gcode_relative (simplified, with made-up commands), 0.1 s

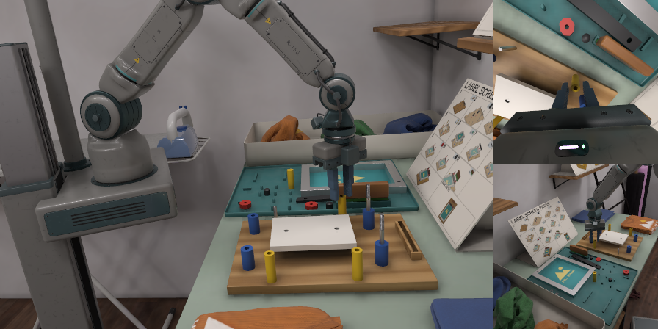R 526 -257 884, 0 0 -100, 98 22 0, 27. Base. Camera 148 -1045 1256, 20 93 -32, 96 -25 -10

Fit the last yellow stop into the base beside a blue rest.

G91 G1 X-2.0 Y23.5 Z5.8 A0.0 B0.0 C0.0 S30.4
